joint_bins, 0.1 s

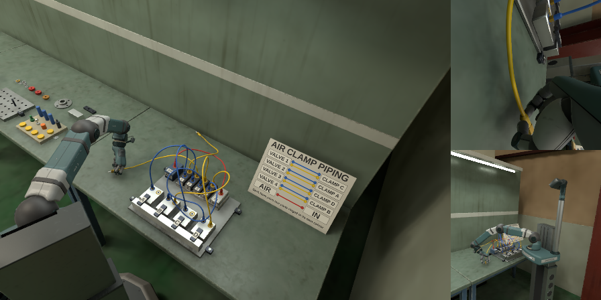R joints 43 76 56 95 134, 423 -314 14, 7 52 -85, -99 13 0, 2, tips 18 33 106, 19 57 107, 7 44 66. Torso joints 700. Base. Camera -627 -119 1156, 54 -48 -70, -59 -80 9

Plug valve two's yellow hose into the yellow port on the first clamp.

129 114 142 122 125 0 128 129 128 128 127 128 128 128 128 128 128 128 128
